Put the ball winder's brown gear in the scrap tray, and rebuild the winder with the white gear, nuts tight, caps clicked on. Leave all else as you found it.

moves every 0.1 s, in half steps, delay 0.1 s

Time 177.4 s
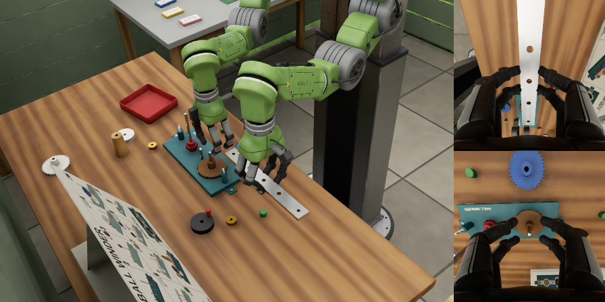C542 R469707488501600501557500418032t518476646i518524646m482523646r482476646e499662559 L501691437500600500418500443023t519519646i518480646m482480646r482519646e549656491

R472504483t500508498i500489497m500489497r500511497
R489516495t500501500i500499500m500499500r500501500
R500548504t500504500i500493499m500493499r500507499
R502572504t500495502i500506502m500507502r500494502
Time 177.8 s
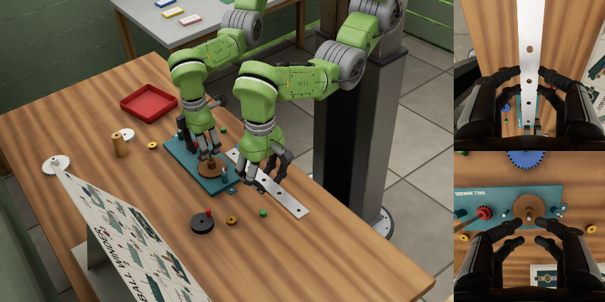C542 R464712484500600500557500418021t518481645i518518645m482517645r482482645e495662554 L501691437500600500418500443023t519519646i518480646m482480646r482519646e549656491

R500566504r500495502
R500540502
R500516502i500503501m500503501
Rt500503500i500498500m500498500r500502500
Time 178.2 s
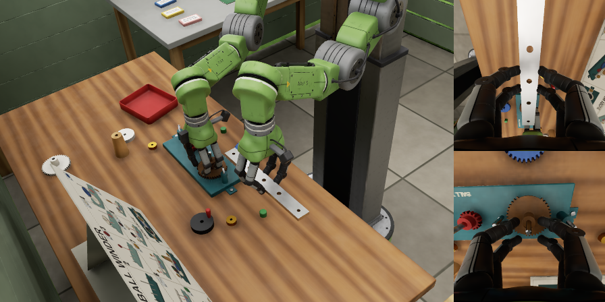C542 R464722484500600500557500418029t518477647i518522646m482523646r482478647e495664555 L501691437500600500418500443023t519519646i518480646m482480646r482519646e549656491

Rt500509500i500492500m500492500r500505500
Rt500508500i500491500m500490500
Ri500496500m500496500r500505500 Lt499476489i501537478m501537479r501464480
Rt500500499i500501500m500496500r500505500
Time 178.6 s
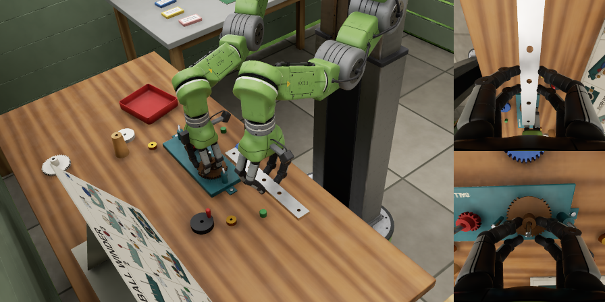C542 R464722484500600500557500418019t518483647i518517647m482515646r482482647e495665555 L501691437500600500418500443023t519519646i518480646m482480646r482519646e549656491

Rr500505500
Rt500507498i500491497m500493498r500506498
Rt500513496i500483494m500487494r500512494
Rt500516494i500478491m500482492r500516492
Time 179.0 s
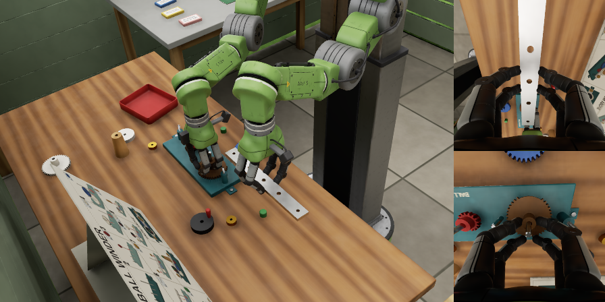C542 R464722484500600500557500418017t518484647i518517646m482509645r482490645e495665555 L501691437500600500418500443023t518520646i518480646m482480646r482519646e549656491

R500496502
R500482502t500516494
R500460502
R500428502t500514495i500481493m500493497r500508497
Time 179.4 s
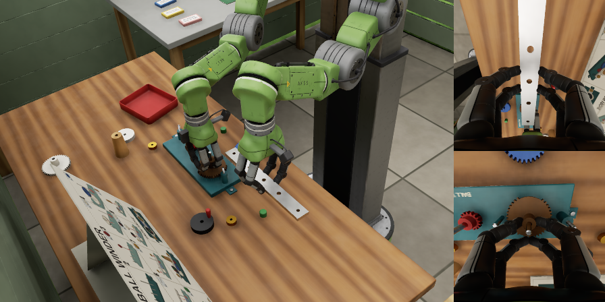C542 R464718485500600500557500418016t518484647i518516646m482504643r482493643e495664555 L501691437500600500418500443023t518520646i518480646m482480646r482519646e549656491

R500408502t500515494i500479492m500491496r500510496
R502414502i500479491
R498436502
R484466506
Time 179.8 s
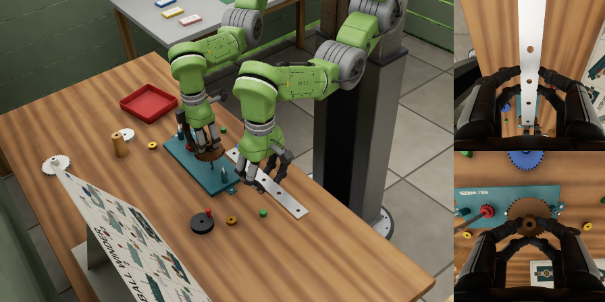C542 R464703484500600499557500418016t518485647i518516647m482505643r482493643e494659553 L501691437500600500418500443023t518520646i518480646m482480646r482519646e549656491

R465486512t500513495i500482493m500493497r500507497
R432496519t500509497i500488496m500499500r500501500
R404496528t500507497i500490496m500501500r500499500
R394498543
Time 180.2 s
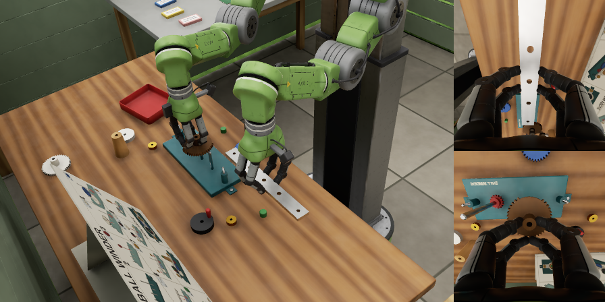C542 R454701487500600500557500418016t518484647i518517647m482506644r482493644e491657553 L501691437500600500418500443023t518520646i518480646m482480646r482519646e549656491

R399498557t500509497i500487496m500498499r500502499
R420498581t500508497i500489497m500499500r500501500
R438496601i500488496m500498499
R454500615t500510496i500486495m500496499r500503499
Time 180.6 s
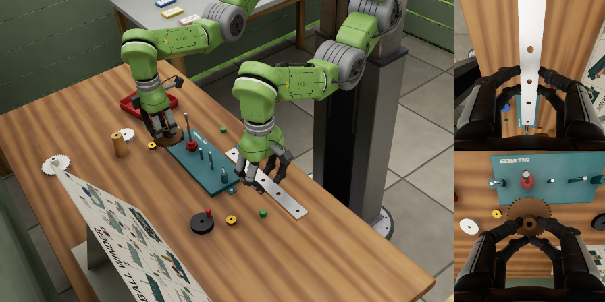C542 R433701502501600500557499418017t518484647i518517647m482506644r482492644e482657560 L501691437500600500418500443023t518520646i518480646m482480646r482519646e549656491

R456498621t500511495i500484493m500494497r500505497e504506562 Le498502498
R458500621t500513495i500482493m500493497r500507497
R456498621t500514495i500480492m500492496r500509496
R458502621t500515494i500478491m500490495r500510495
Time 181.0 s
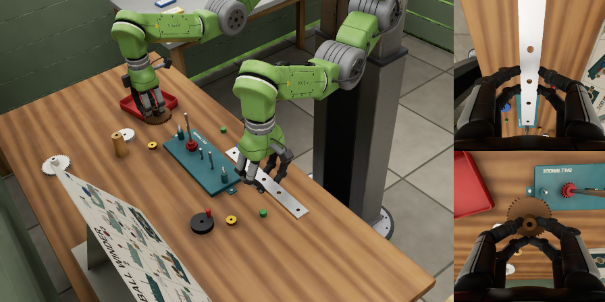C542 R424701527500600499557499418016t518485647i518517647m482505643r482493643e483658572 L501691437500600500418500443023t518520646i518480646m482480646r482519646e549656491

R458500621
R458500621
R458498619
R461498611
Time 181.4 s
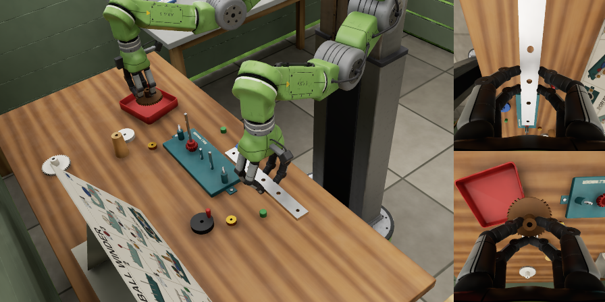C542 R416701548500600499557499418015t518485647i518516647m482505643r482493643e484659579 L501691437500600500418500443023t518520646i518480646m482480646r482519646e549656491

R468504596
R478530565
R489556533t500513494i500481492m500492496r500508497
R497560510t500514494i500479491m500491496r500509496
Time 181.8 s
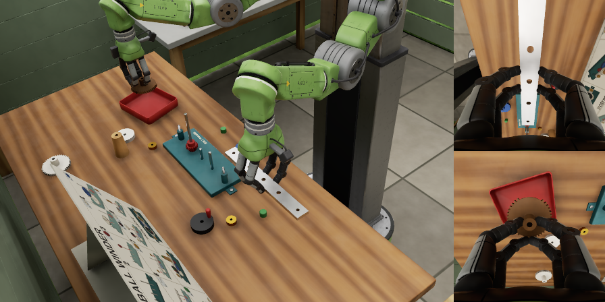C542 R410705565501600500557499418015t518485647i518516647m482505643r482493643e482659585 L501691437500600500418500443023t518520646i518480646m482480646r482519646e549656491

R502548502
R502526500m500491495r500510495
hold
Rt500510496i500485494m500496498r500504498
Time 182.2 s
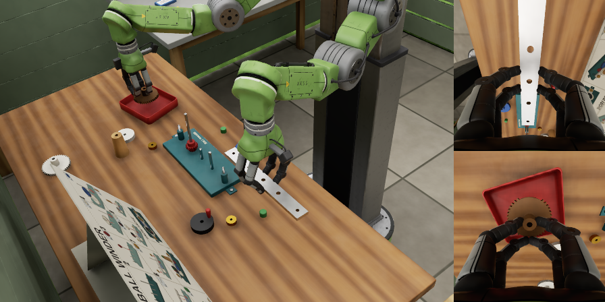C542 R410714565500600500557500418015t518485647i518516647m482505643r482493643e483663586 L501691437500600500418500443023t518520646i518480646m482480646r482519646e549656491

R504498502t500507497i500490496m500501500r500499500
R502504502
R502530502
R500556504
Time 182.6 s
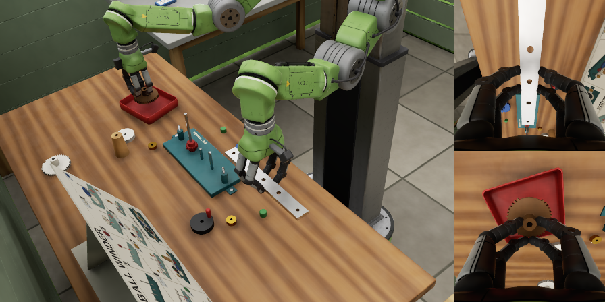C542 R410716565500600500557500418016t518485647i518517647m482506643r482492643e483664586 L501691437500600500418500443023t518520646i518480646m482480646r482519646e549656491

R500556504i500488496m500498500r500502500
R500536504t500509496i500486495m500496499r500504499
R502514502t500511496i500484494m500495498r500506498
Rt500509497i500487496r500505498
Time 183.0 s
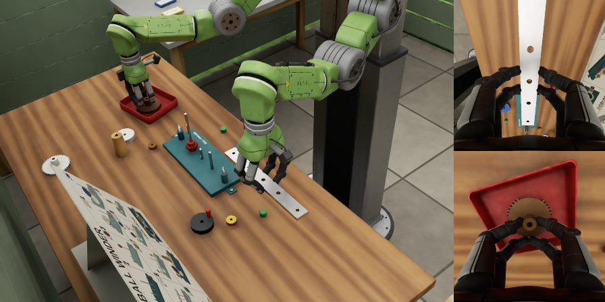C542 R410724566501600500557500418016t518485646i518517647m482505643r482492644e484667586 L501691437500600500418500443023t518520646i518480646m482480646r482519646e549656491

Rt500503499i500496499m500499499r500501499
R502500502t500499500i500501500m500501500r500499500
Rt500498500i500501500m500502500r500498500
Rt500498500i500502500m500503500r500497500
Rt500498500i500502500m500503500r500497500
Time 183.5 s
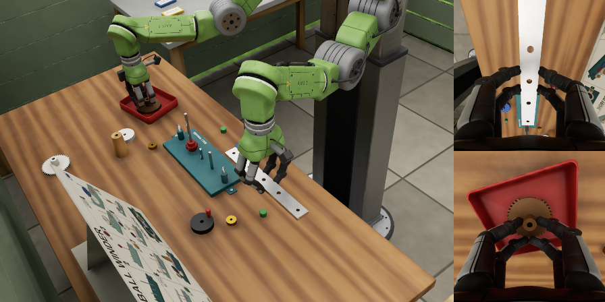C542 R410725566500600500557500418020t518483647i518519647m482507643r482491644e484667586 L501691437500600500418500443023t518520646i518480646m482480646r482519646e549656491

Rt500495500i500506500m500509501r500492501
Rt500495500m500512502r500490502
Ri500503499m500511502r500490502
Rm500508502r500493502
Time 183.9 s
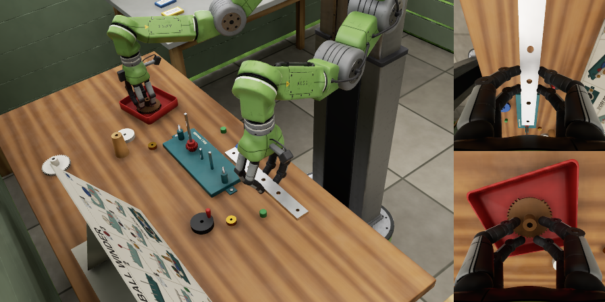C542 R410725566500600500557500418030t518477647i518524647m482518645r482481645e484667586 L501691437500600500418500443023t518520646i518480646m482480646r482519646e549656491

R502496500i500499500
R502482500m500503501r500498501
R500460502
R500428502
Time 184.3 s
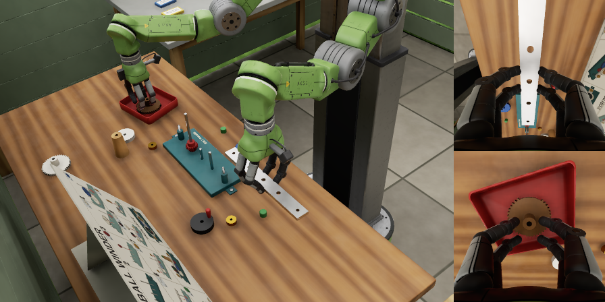C542 R410721566500600500557500418030t518477647i518523647m482522646r482478647e484666586 L501691437500600500418500443023t518520646i518480646m482480646r482519646e549656491

R504404500
R513404491
R528424481
R550454463
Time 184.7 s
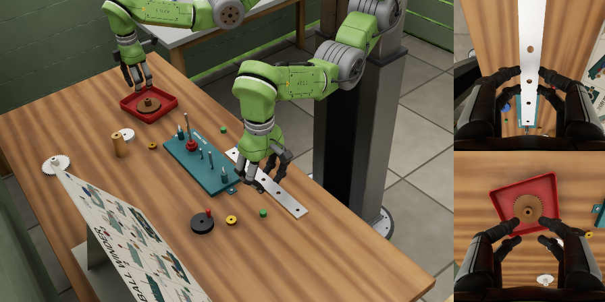C542 R412703564500600500557500417030t518477647i518523647m482523646r482478647e484660586 L501691437500600500418500443023t518520646i518480646m482480646r482519646e549656491

R571480446
R580496439500498498500
R577500444
R556500460
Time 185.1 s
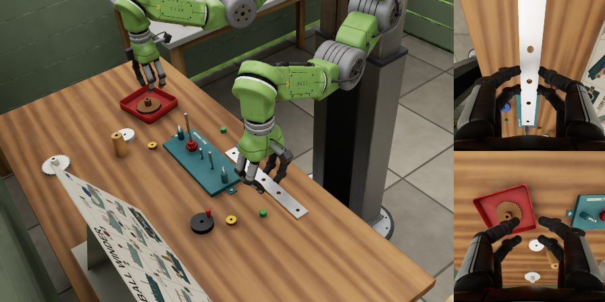C542 R427701553499600500557501418030t518477647i518523647m482523646r482478647e493661585 L501691437500600500418500443023t518520646i518480646m482480646r482519646e549656491

R534500476
R515500490
hold
hold
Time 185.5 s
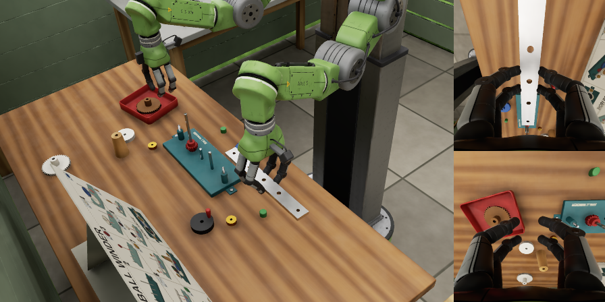C542 R431701549500600500557500418030t518477647i518523647m482523646r482478647e495662585 L501691437500600500418500443023t518520646i518480646m482480646r482519646e549656491

hold
B500500501
B501498507
B504494519
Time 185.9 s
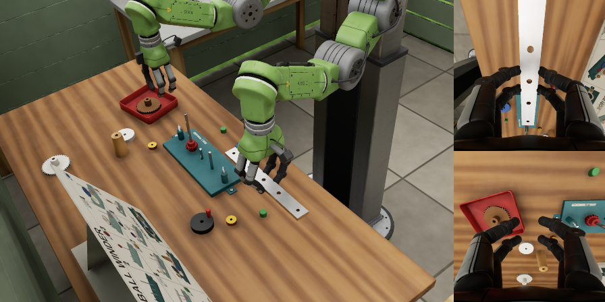C542 R431701549500600500558500418030t518477647i518523647m482523646r482478647e495662585 L502691437500600500418500443023t518520646i518480646m482480646r482519646e549656491

B508489534
B511485548
B513482559
B515479568
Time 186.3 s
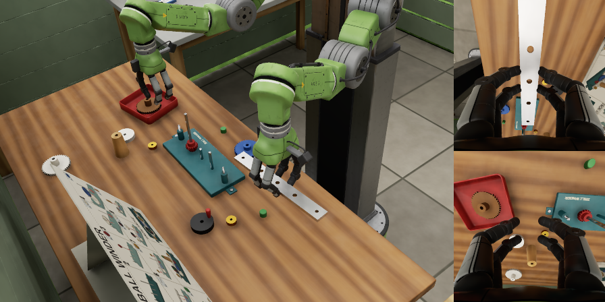C542 R427701535500600500568500426030t518477647i518523647m482523646r482478647e486662579 L512691433500600500426500433023t518520646i518480646m482480646r482519646e552656492

B517477574
B518476578
B518476579
B517477578
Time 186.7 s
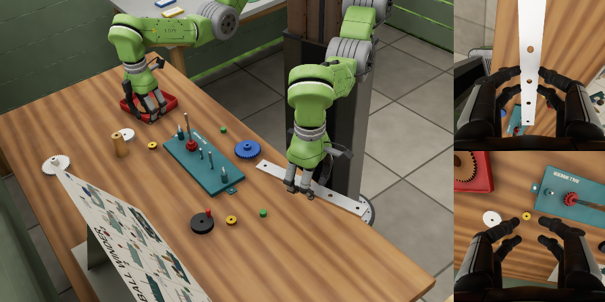C542 R425701511500600500582500443030t518477647i518523647m482523646r482478647e474662567 L530691430500600500442500418023t518520646i518480646m482480646r482519646e556656496

B516478573
B514480565
B512483554
B509487542
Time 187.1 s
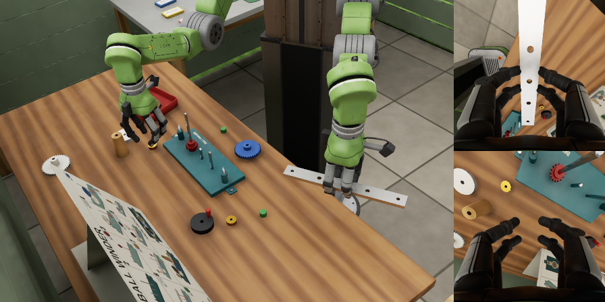C542 R428701491500600500591500459030t518477647i518523647m482523646r482478647e465661554 L546691430500600500458500409023t518520646i518480646m482480646r482519646e560656501

B506491528
Li500536479m500537478 B503496514
hold
hold
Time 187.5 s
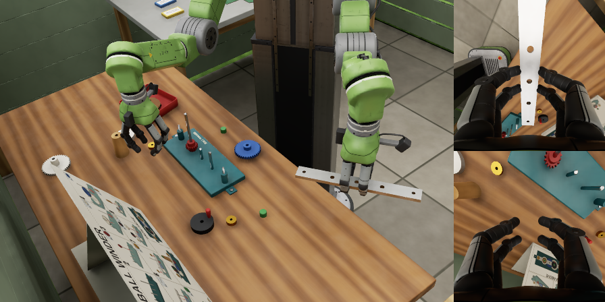C542 R429701485500600500593500464030t518477647i518523647m482523646r482478647e463662550 L550691430500600500463500407023t518520646i518480646m482480646r482520646e560656502

hold
hold
hold
R483500506500504500500
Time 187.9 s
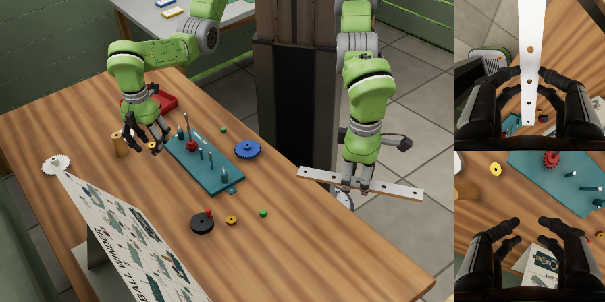C542 R430701485500600500593500464030t518477647i518523647m482523646r482478647e463662550 L551691430500600500463500407023t518520646i518480646m482480646r482520646e560656502

R463500510500508500500e489492495
R433498515500514500500e477490490
R408498520500520500500e466490483
R388498526500526502500e454494479
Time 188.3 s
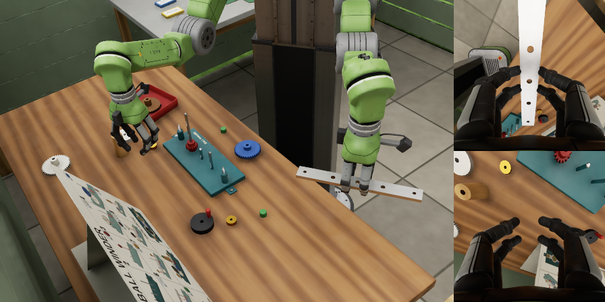C542 R417701487501600500589500455030t518477647i518523647m482523646r482478647e459660548 L551691430500600500463500407023t518520646i518480646m482480646r482520646e560656502

R380498526500526502500e445490477
R378498527498526502500e439488478
R378498527498526502500
R378498529500528502500
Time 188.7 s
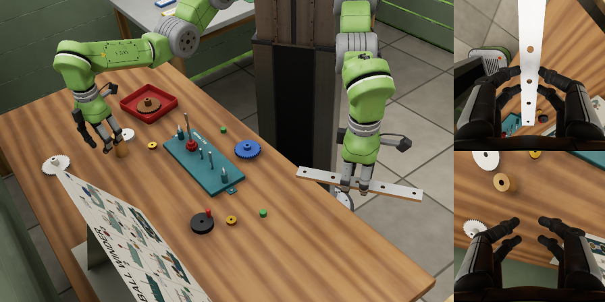C542 R393701492501600500580499439030t518477647i518523647m482523646r482478647e447657544 L550691430500600500463500407023t518520646i518480646m482480646r482520646e560656502

R378498529500528502500
R378498529500526502500
R378498529500526502500
R384496528498526502500
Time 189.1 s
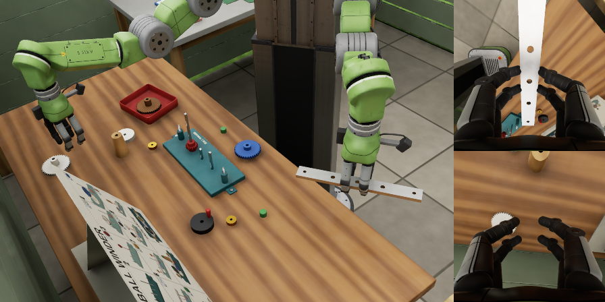C542 R367701498501600501567500425030t518477647i518523647m482523646r482478647e430652540 L550691430500600500463500407023t518520646i518480646m482480646r482520646e560656502

R396498527498524504500
R426512520498516504500
R457530510500510502500
R484560504500504502500
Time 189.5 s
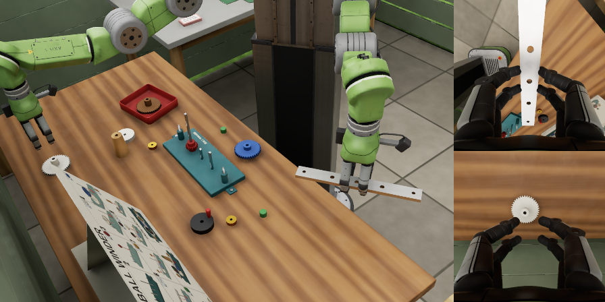C542 R351705502501600500557500418030t518477647i518523647m482523646r482478647e418647538 L550691431500600500463500407023t518520646i518480646m482480646r482520646e560656502

R498580500 Lt501476490i499536480m499537479r499464480
R506572501
R504544500
hold
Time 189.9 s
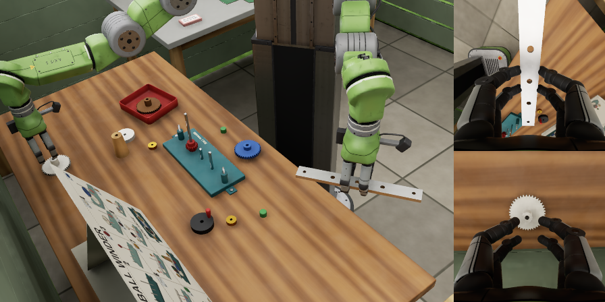C542 R350718502501600501556500417030t518477647i518523647m482523646r482478647e417650538 L550691430500600500463500407023t519520646i518481646m482481646r482520646e560656502

R504504500498500502500
R504498502
hold
hold
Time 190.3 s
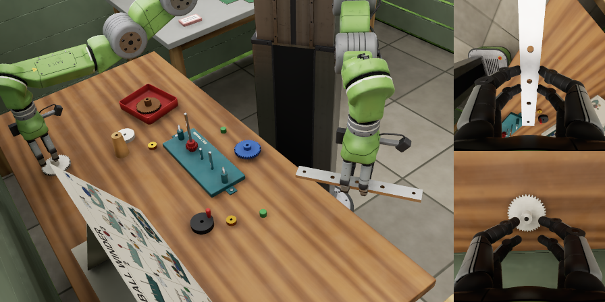C542 R350719502500600500556500417030t518477647i518523647m482523646r482478647e418651539 L550691431500600500463500407023t519520646i518481646m482481646r482520646e560656502

hold
hold
R502498500
R504498500
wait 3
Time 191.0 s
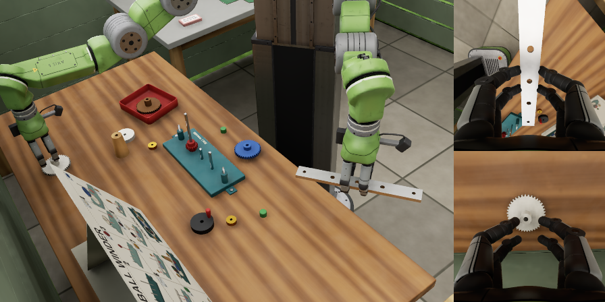C542 R350719501500600500556500417030t518477647i518523647m482523646r482478647e418651539 L550691430500600500463500407023t519520646i518481646m482481646r482520646e560656502

R496502504
R491508509
R493520507
R498530504
R502526502
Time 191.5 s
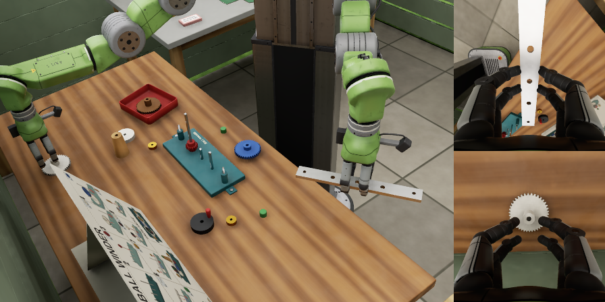C542 R349722502500600500556500417030t518477647i518523647m482523646r482478647e416650538 L550691430500600500463500407023t519520646i518481646m482481646r482520646e560656502

R502516502t500504500i500497500m500498500r500503500
Rt500506500i500494500m500492500r500505500
Rt500506500m500490500r500505500
Rt500506500i500494500m500495500r500505500
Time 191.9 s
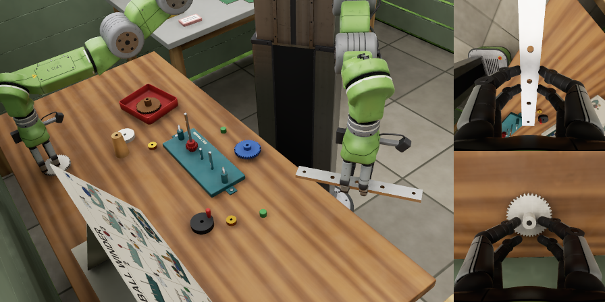C542 R349725502500600500556500417022t518481647i518519647m482519647r482481647e416650538 L550691430500600500463500407023t519520646i518481646m482481646r482520646e560656502

Rt500505500i500494500m500495500r500505500
Rt500502499i500498499m500499500r500502500
Rt500506497i500491496m500492497r500507497
Rt500511495i500483493m500486494r500513494
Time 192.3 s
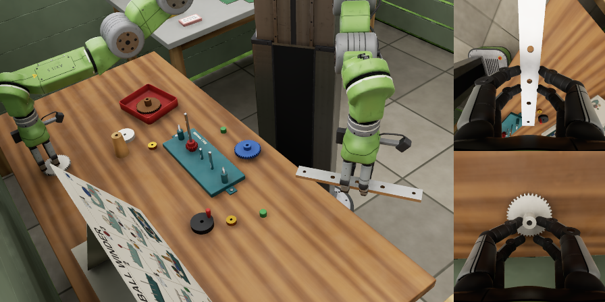C542 R349725502500600500556500417018t518484647i518517647m482513646r482485647e416650538 L550691430500600500463500407023t519520646i518481646m482481646r482520646e560656502

Rt500515494i500479491m500482492r500517492
R502494502m500487494
R502484502t500515494i500479491
R502456502
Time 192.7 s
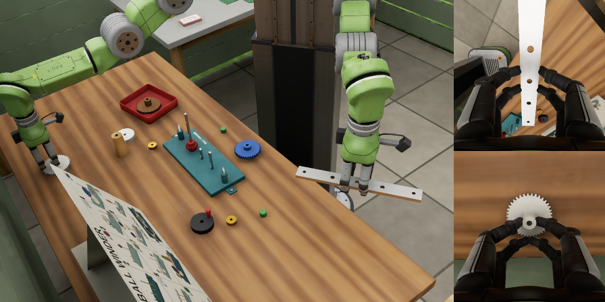C542 R349725502500600500556500417015t518485646i518516646m482504643r482493643e416650538 L550691430500600500463500407023t519520646i518481646m482481646r482520646e560656502

R504428502
R504404502
R506398501
R518416496500496500500
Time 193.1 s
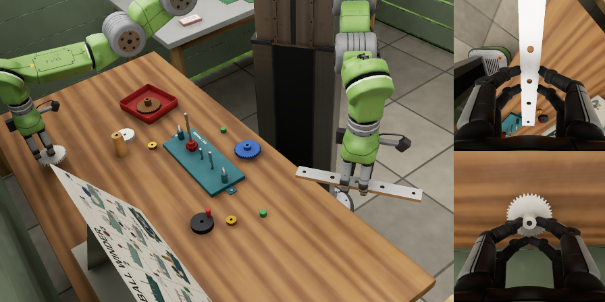C542 R349710502499600499556500417015t518485646i518516646m482504643r482493643e418648539 L550691430500600500463500407023t519520646i518481646m482481646r482520646e560656502

R539450492502492498500
R573478484502486498500
R600490478502480498500
R620498474500476498500
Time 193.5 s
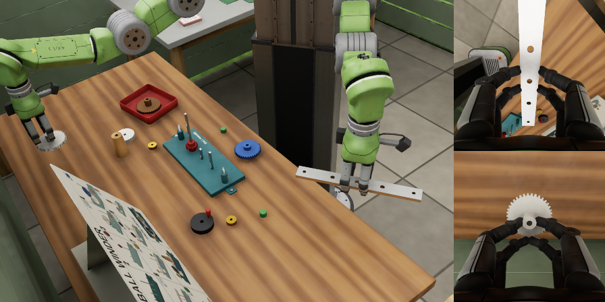C542 R358701500499600500562500421015t518485646i518516646m482504643r482493643e427652540 L550691430500600500463500407023t519520646i518481646m482481646r482520646e560656502

R626498473500474498500
R628500475502472498500
R626500473502472498500 Lt500475488
R626500473502474498500
